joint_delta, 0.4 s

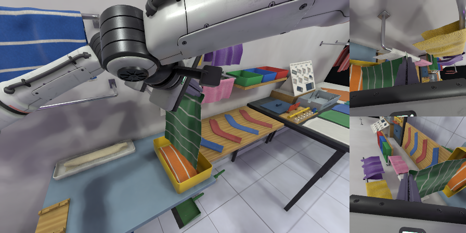R joints 136 2 -108 97 81 -100 35, 525 -66 436, 74 -45 -49, -31 41 -86, 2. L joints 94 29 -70 90 56 -61 -64, 686 49 423, 81 -36 -47, 31 -41 85, 2. Torso joints 385. Base. Head 0 32. Camera 159 0 576, 85 0 -53, 0 -100 0

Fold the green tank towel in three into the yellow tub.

R488473437414533506505498 L493409503325598586312498 B500500500
